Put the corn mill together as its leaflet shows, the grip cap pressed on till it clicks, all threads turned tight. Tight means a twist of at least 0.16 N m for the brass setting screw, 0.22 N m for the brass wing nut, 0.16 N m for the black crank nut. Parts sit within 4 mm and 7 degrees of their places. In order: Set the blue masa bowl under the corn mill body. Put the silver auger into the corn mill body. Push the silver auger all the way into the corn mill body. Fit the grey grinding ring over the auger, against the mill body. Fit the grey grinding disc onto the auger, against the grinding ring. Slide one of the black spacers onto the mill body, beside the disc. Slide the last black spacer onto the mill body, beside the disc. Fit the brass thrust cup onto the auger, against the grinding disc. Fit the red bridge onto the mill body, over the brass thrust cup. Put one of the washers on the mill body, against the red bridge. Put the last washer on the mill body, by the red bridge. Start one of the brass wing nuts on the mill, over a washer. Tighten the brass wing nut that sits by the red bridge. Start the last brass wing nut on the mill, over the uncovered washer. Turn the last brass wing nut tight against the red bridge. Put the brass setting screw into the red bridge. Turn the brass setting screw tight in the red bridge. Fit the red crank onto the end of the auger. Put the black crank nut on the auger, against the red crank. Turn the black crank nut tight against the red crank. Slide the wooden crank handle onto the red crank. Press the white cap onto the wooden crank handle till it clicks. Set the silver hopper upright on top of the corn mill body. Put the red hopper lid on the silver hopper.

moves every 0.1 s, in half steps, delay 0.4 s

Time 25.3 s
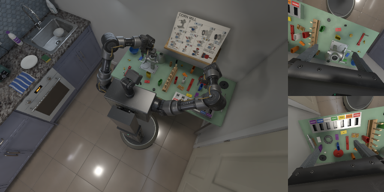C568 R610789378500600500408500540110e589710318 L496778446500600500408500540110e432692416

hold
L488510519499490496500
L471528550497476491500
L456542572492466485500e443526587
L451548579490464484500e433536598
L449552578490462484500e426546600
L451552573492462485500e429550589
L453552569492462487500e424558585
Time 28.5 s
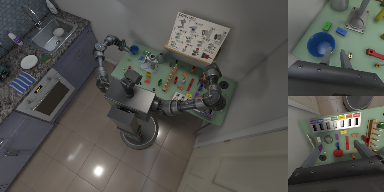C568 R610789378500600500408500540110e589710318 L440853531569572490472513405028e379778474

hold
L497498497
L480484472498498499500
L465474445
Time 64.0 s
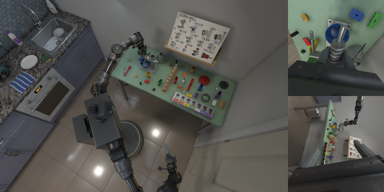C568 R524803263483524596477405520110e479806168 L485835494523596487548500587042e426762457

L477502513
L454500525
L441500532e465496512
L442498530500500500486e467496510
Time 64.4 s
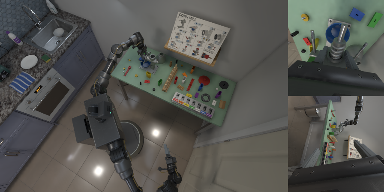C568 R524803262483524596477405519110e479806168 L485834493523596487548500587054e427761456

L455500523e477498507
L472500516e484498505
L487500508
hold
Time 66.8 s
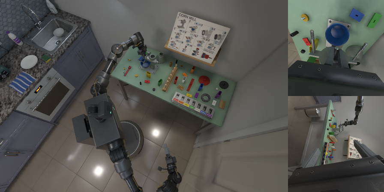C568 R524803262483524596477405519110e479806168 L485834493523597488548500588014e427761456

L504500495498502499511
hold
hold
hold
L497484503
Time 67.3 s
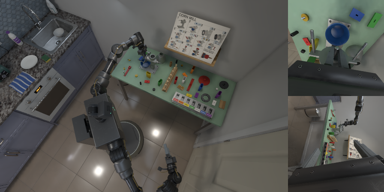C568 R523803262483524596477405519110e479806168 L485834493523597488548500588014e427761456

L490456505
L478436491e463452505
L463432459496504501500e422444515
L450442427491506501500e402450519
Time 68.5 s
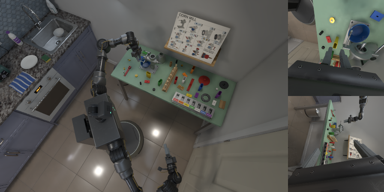C568 R524803262483524596477405519110e479806168 L471816468521594474554511584025e401749460

L479474382466504493500
L489472379463504492500
L497472379461504492500
L503478406469502492500
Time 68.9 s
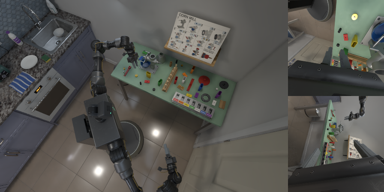C568 R523803262483524596477405519110e479806168 L463812445522588458556524579025e388752462

L503488453482502496500
L502496486492500498500
hold
L500500500498500499500
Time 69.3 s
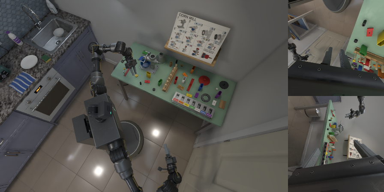C568 R524803262483524596477405519110e479806168 L461806421525574438560538570025e380760462

L500498500 B501500499
B507500495
B519500487
B533500480
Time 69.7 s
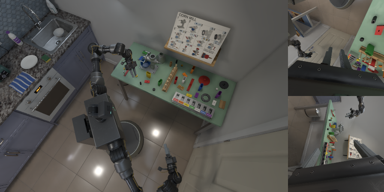C568 R524803262483524596477405519110e479806168 L461806417526571435561541568025e378762462

B544500478
B555500472
R506502502 L508502502 B562499464
R501500498 B566499459
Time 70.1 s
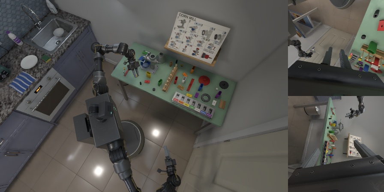C568 R525802258487524596477405520110e478806167 L469805416523571433564541565025e387762464

B566499456
L501500496 B563499458
B558500460
B550500464
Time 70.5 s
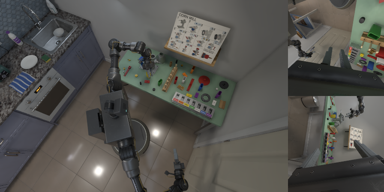C568 R542802252497524597480405523110e484806166 L504805415516571431570541558025e422762471

B541500470
B529501477
B514501489
R493498502 L491498501
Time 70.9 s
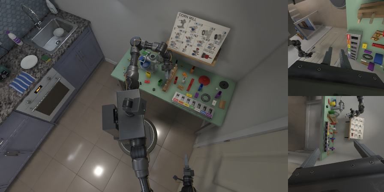C568 R560803243509524597483405525110e491806164 L542806409507571430577541549025e469762474

hold
R493496502
hold
hold
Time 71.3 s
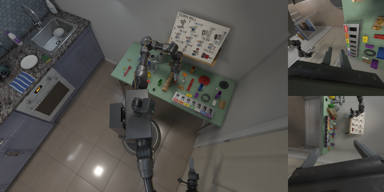C568 R568803238513524596485405526110e495806163 L557806405503571429579541545025e491762474

hold
hold
hold
hold
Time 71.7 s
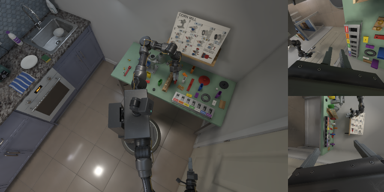C568 R566803238514524596484405526110e494806163 L556805405504571429579541545025e491762474

hold
L542518482 B500500500
L579534464
L602550457
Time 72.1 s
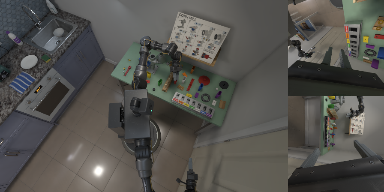C568 R565803238514524596484405526110e494806163 L556805405504571429579541545025e491762474

L607554461503498499500
L605560469509496497500e600486457
L602562476516494495509e595484453
L600564482521492494500
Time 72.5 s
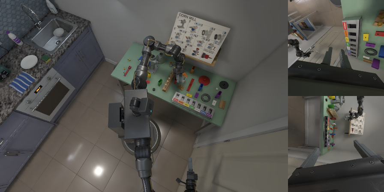C568 R565803238514524596484405526110e494806163 L565810400503571429579541545025e499760472

L602566485521490492531
L605570486521490492500
L602572489521490492533
L600574490523490493500
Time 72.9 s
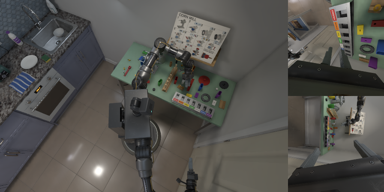C568 R566803238514524596484405526110e494806163 L586822394506576435579536549025e519756463

L597574493523490493530e576518428
L597576493521490492500e573526423
L597578493522488490519e572538414
L596582495524488491500e566544412
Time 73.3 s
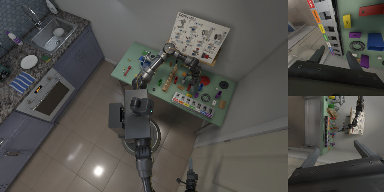C568 R566803238514524596484405526110e494806163 L607836391513584447577525558076e537758451

L590582493521488492500
L581588490519490493500
L565582487514492494500
L539556491
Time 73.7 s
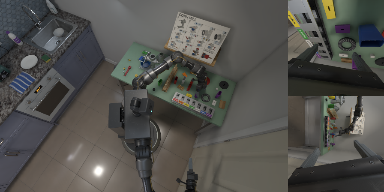C568 R566803238514524596484405526110e494806163 L626851390520590461574512566110e552764435

L515522499
hold
L497500501501500498500
hold
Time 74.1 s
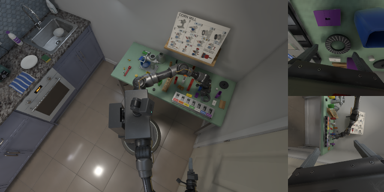C568 R566803238514524596484405526110e494807163 L641868387526593473570502571110e563776416

hold
L508520494
L511536491
L509534492
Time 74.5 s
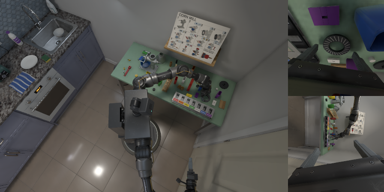C568 R566803238514524596484405526110e494807163 L641869387527593473570500571110e564779413

L507516498
hold
hold
hold
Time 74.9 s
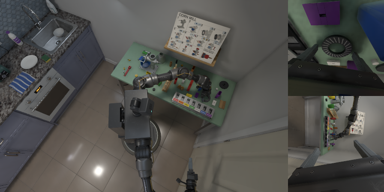C568 R566803238514524596484405526110e494807163 L642872386527593473570501571110e565782410

L500500500502500501460
L500500500502500501460
L500500500500500500460
L500498500500500500460
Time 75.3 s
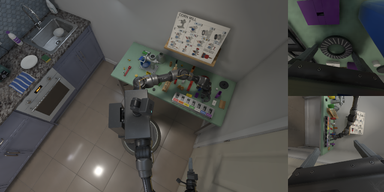C568 R566803238514524596484405526110e494807163 L643874386527593473570500571110e565785408

L500498500500500500490
L500498500500500500490
L498488499500500500490
L498470499
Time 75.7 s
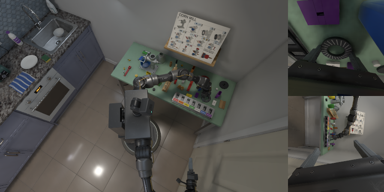C568 R566803238514524596484405526110e494807163 L643875386527593474570500571088e565785408

L500462500
L499474502
L498490499
hold
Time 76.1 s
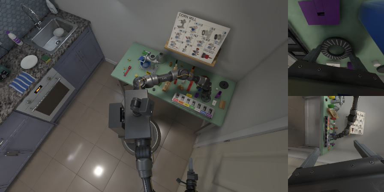C568 R566803238514524596484405526110e494807163 L643874386526593474570500571088e565784408

hold
hold
hold
hold
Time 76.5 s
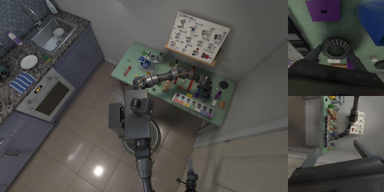C568 R566803238514524596484405526110e494807163 L643869386526593474570500571088e565781409

L499498502
L499500504
hold
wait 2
L489456503496492494500
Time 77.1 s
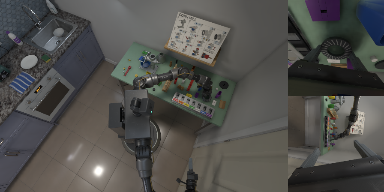C568 R566803238514524596484405526110e494807163 L643870386526593474570500571088e565781409

L475414507493484489500e465426590
L457386516492480485500
L439396518490480486500
L432404522489480488500
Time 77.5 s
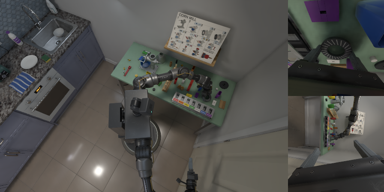C568 R566803238514524596484405526110e494807163 L643870386526593474570500572088e565781409

L429410525489482488500
L423416530487482487500e415462594
L420420533487482487500e408470590
L416424538487480487500e404478582
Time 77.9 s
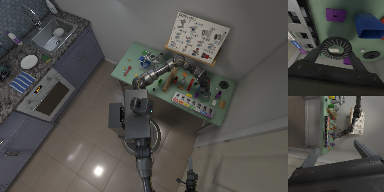C568 R566803238514524596484405526110e494807163 L634849389539588474559498581088e556767429

L417428543487482487500e400490577
L416432544485482487500e390496574
L416436546485482487500e386502566
L415440548485482487500
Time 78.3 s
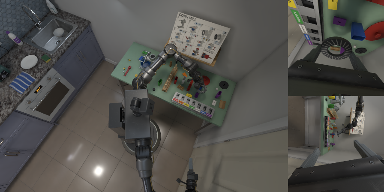C568 R566803238514524596484405526110e494806163 L619833395550582473548500588088e539759449

L414440552485484487500
L411444555483484488500
L413446556483484488500
L412450558483484488500
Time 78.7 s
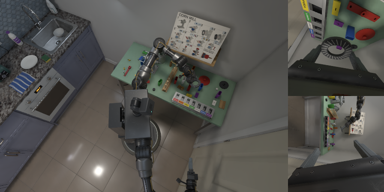C568 R566803238514524596484405526110e494806163 L602820405561574472536505593088e517758464

L413452562483484486500
L412456564481484488500
L410460565481484488500
L409464567481486488500e377602477
